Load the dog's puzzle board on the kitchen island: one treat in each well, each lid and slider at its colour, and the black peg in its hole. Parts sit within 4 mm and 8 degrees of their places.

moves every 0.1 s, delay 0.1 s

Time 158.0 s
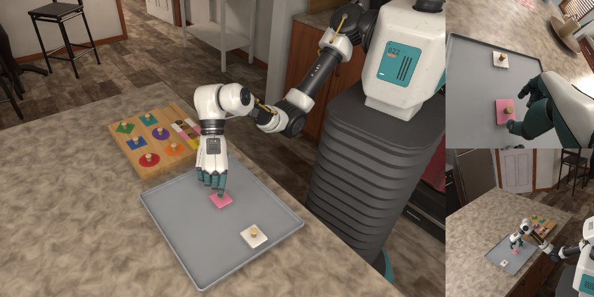C540 R499652388500600500504500400028t515517624i515576625m506543574r490540566l478539559e552642451

hold
hold
R501504500500501500500t500505500i500495500
R501510499
R501514500t500505500i500495500
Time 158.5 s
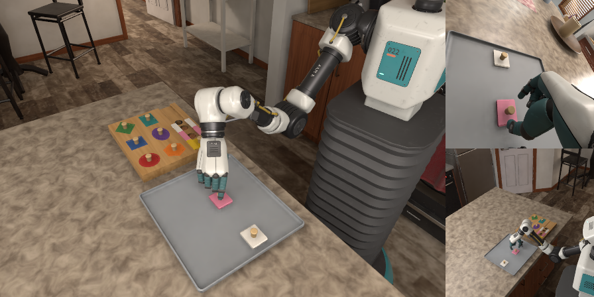C540 R499654388500600500503500400024t515519624i515574625m506543574r490540566l478539559e553643451

R501512500t500504500i500495500
R501510500t500504500i500495500
R502506500i500495500
Rt500504500i500495500
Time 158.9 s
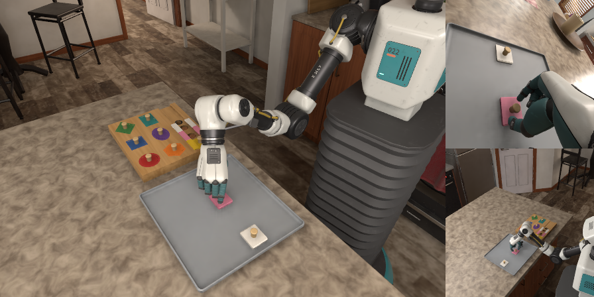C540 R499659388500600500503500400016t515524624i515568625m506543574r490540566l478539559e554644452

R502499500t500504500i500495500
Rt500504500i501495500
Rt500504500i501494500
Rt500504500i501494500
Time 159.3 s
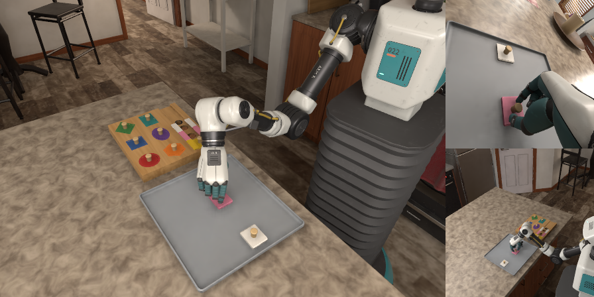C540 R499659388500600500503500400009t515528624i516562626m506543574r490540566l478539559e554644452

Rt499504500i500495500
Rt499504500i500494500
Rt500502499i500497499
Rt501506498i501493497m500500499r500501498l501500499
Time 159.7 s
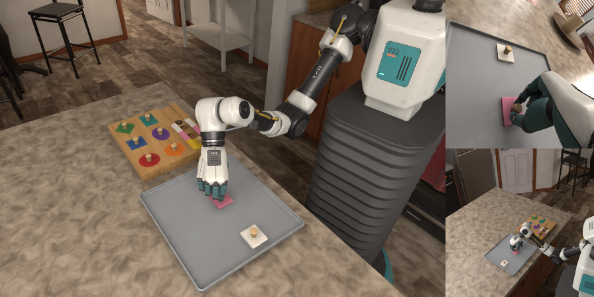C540 R499659388500600500503500400004t515531625i516558626m506543574r490540566l478539559e554644452

Rt502510497i502490496m500500497r500500497l501500497
Rt502511497i502489496
Rt501511497m500500497r500500497l501500497
Rm500500497r500500497l501501497
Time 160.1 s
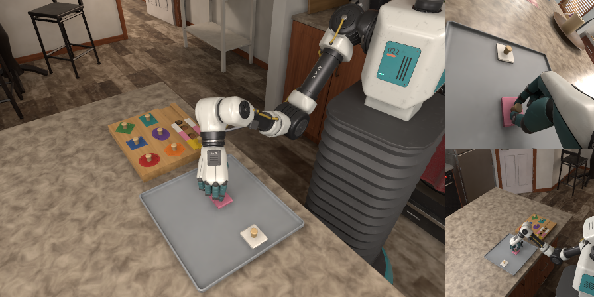C540 R499659388500600500503500400003t516532624i516556625m506543572r490540564l479539557e554644452

R501495500m500500497r500500497
R501488500m500500497r500500497l500500498
R500478503m500500497r500500497l500500498
R498469508
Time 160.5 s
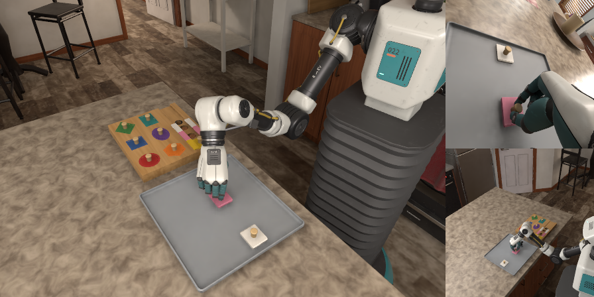C540 R499657388500600500503500400003t515532624i516556625m506543568r490540560l479539554e553643452

R493467520m500500497r500501498l500501498
R485472536
R480482548
R477491554m500501498r499501499l500501499
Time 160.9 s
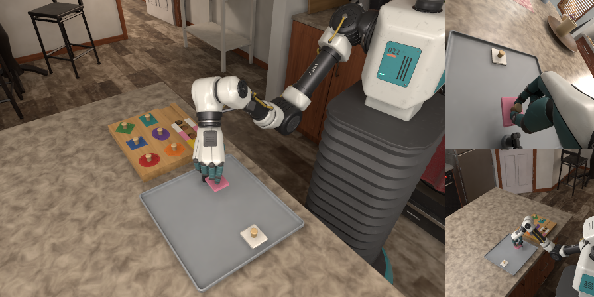C540 R494646397499600500503500400003t515532624i516556625m507544565r491541558l479540552e544641462

R477496555499499500500
R477498555
R478498555m500501499r500501499l500501500
R478498555
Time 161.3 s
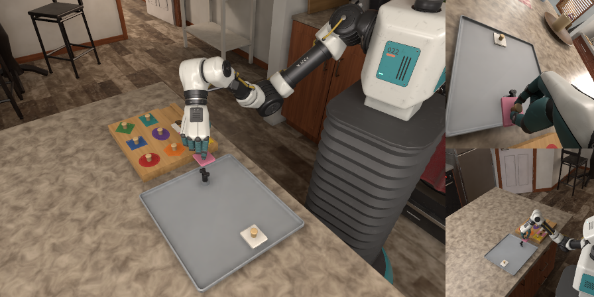C540 R485645419499600499504499400003t515532624i516556625m507545564r490541557l478541551e534637488

R477499555
R477499554
R477499555500500499500
R477498555
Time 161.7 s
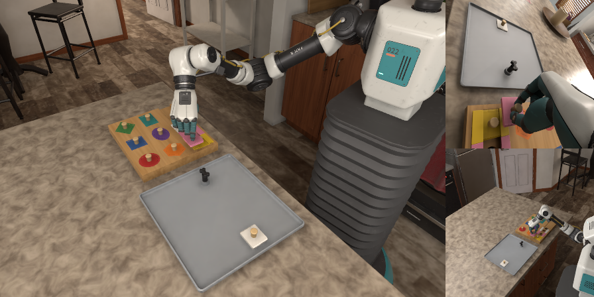C540 R475645440500600499504499400004t515532624i516556625m507545563r490542556l478542551e530625511

R476499556
R477500555
R478501553
R480502547
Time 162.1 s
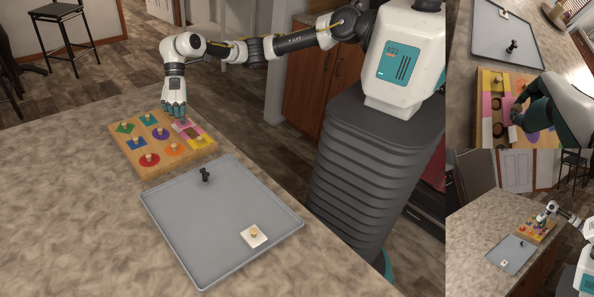C540 R464646464500600499504499400004t515532624i516556625m507545563r490542556l478542551e530613524

R484505539500499500500
R489508528
R494509517
R498507507
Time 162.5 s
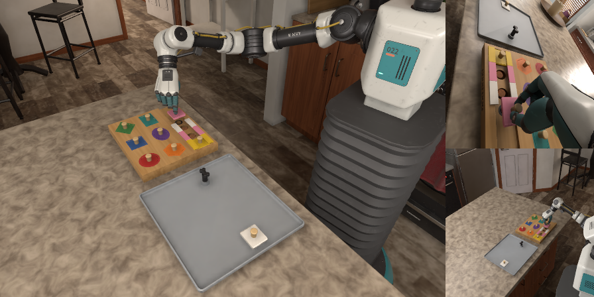C540 R458649476501600499505498400004t515532624i516556625m507545563r490542556l478542551e529610526

R501504501
hold
hold
R502499500
